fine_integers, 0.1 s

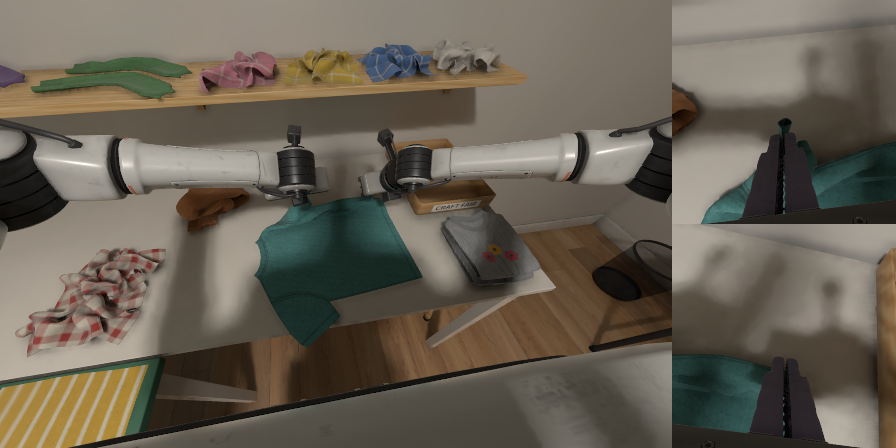R 611 -184 838, 62 6 -78, 10 -100 0, 3. L 603 23 869, 64 6 -77, 9 -100 0, 3. Base. Head -9 51. Camera 145 -12 1286, 62 -10 -78, -15 -99 0
61063,-18443,83846,-29340,-1436,-10233,274,60279,2347,86867,-29142,-1353,-10627,348,0,0,0,-1537,8874

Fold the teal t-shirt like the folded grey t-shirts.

61928,-18352,83106,-29585,-1305,-9657,81,62105,2481,85396,-29346,-1262,-10250,77,-21,1,1,-1538,8874
